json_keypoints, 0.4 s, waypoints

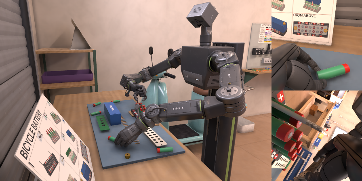R 453 3 129, 36 88 -32, -93 37 -2, 13, tips 13 21 104, 13 58 106, 5 36 60, -8 34 52, -18 33 47. L 630 234 25, 34 -53 -77, -84 -54 0, 6, tips 13 -26 104, 13 -52 105, 6 -36 60, -8 -34 53, -18 -33 48. Base. Camera 791 997 461, -29 -92 -26, -95 30 -1
{"right": {"points": [410.0, -102.3, 167.8, 468.3, -3.4, 129.3, 437.7, 8.9, 128.7], "thumb": [12.9, 21.4, 104.3], "index": [13.0, 57.6, 105.5], "middle": [5.3, 36.4, 60.1], "ring": [-7.9, 33.8, 51.9], "little": [-18.2, 33.0, 46.9]}, "left": {"points": [589.4, 297.8, 117.9, 619.4, 227.0, 24.9, 641.1, 240.8, 24.9], "thumb": [12.8, -26.1, 103.9], "index": [13.0, -52.5, 104.9], "middle": [5.7, -36.3, 59.7], "ring": [-8.4, -34.0, 52.8], "little": [-17.6, -32.6, 48.3]}, "base": [0.0, 0.0, 0.000]}

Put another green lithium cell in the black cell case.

{"right": {"points": [396.8, -203.9, 189.1, 478.2, -136.9, 129.5, 453.2, -115.1, 129.1], "thumb": [13.1, 21.4, 104.0], "index": [12.9, 57.0, 105.2], "middle": [5.5, 36.8, 62.6], "ring": [-8.9, 33.8, 55.2], "little": [-17.3, 33.1, 50.4]}, "left": {"points": [598.0, 267.7, 179.0, 599.6, 211.0, 72.8, 619.2, 214.9, 72.9], "thumb": [13.9, -36.0, 101.5], "index": [14.4, -42.4, 102.4], "middle": [5.7, -36.4, 55.1], "ring": [-8.3, -34.0, 49.8], "little": [-17.4, -33.0, 45.1]}, "base": [0.0, 0.1, 0.000]}
